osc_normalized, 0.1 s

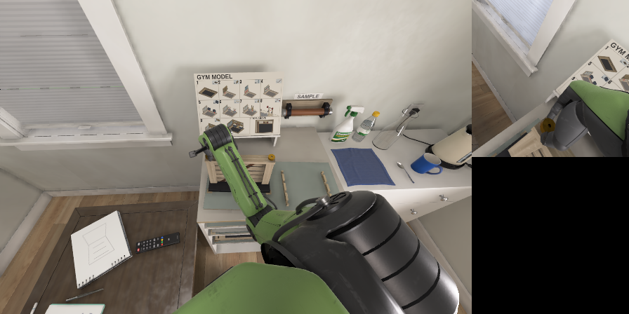R 551 -190 231, 1 0 -100, 99 -13 1, 12, tips 14 28 124, 16 66 125, 6 44 76, -10 41 67. Base. Head -33 52. Camera 113 -41 791, 52 -34 -79, -55 -84 0

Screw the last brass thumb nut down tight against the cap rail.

[0.000, 0.000, 0.000, 0.000, 0.000, 0.000, 0.67, 0.001, -0.023, 0.003, -0.003, 0.026, 0.003, 0.000, 0.000, 0.000, 0.000, 0.000, 0.000, 0.000, 0.000, 0.000, 0.000, 0.000]
